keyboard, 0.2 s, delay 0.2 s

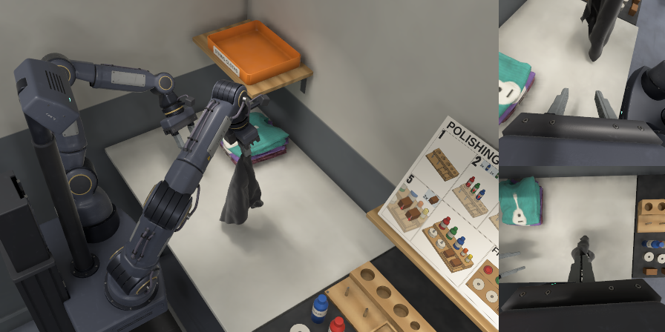R 20 1046 1079, 20 97 13, 60 -1 -80, 2. L -152 1221 1270, 42 79 -45, -63 -11 -77, 50. Base. Camera 1404, 2 72 70, 100 -3 0

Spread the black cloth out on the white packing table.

R> d4 f1 i2 e8 j1 z3 L> s4 q2 l1
